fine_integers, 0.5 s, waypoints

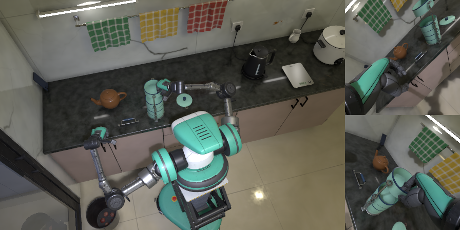R 504 41 1134, 20 9 -98, 89 41 22, 0, tips 14 39 124, 23 49 125, 5 52 125, -10 43 56, -22 42 51. L 357 446 1105, 9 -3 -100, -92 39 -9, 25, tips 15 -27 124, 24 -67 126, 6 -66 125, -10 -40 66, -22 -39 60. Base. Camera -447 374 2518, 48 -21 -85, -41 -91 -1
50396,4143,113376,16206,25319,2799,0,1402,3892,12365,2288,4949,12541,490,5221,12470,-1013,4305,5602,-2176,4162,5097,35681,44630,110493,-17016,25737,-1159,2454,1492,-2692,12432,2357,-6653,12572,642,-6638,12542,-1014,-3989,6588,-2163,-3875,5976,0,0,0

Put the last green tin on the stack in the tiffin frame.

50371,4237,112312,16292,25256,2787,0,2108,7177,10671,1825,3110,11632,481,3790,11655,-1031,4332,5590,-2125,4111,5166,35667,44615,110504,-17015,25735,-1159,2440,1501,-2698,12433,2360,-6656,12571,639,-6603,12545,-1019,-3986,6579,-2139,-3869,5979,-17,-21,4
